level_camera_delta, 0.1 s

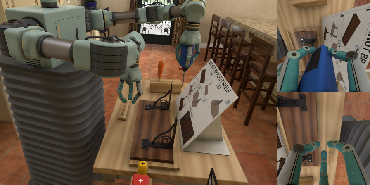R -20 440 762, -3 100 -10, -82 3 57, 25, tips 0 -20 147, 18 10 147, -18 11 147. L 240 314 910, 0 100 0, 93 0 38, 39, tips 0 23 145, 27 -17 145, -23 -15 145. Base. Camera 589, 2 47 88, 100 -4 0

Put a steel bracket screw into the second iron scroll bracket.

R476527546503523498499t500500499i500500499m500500499 L500499500500500500485t502483491i454518469m538511478 B500500500
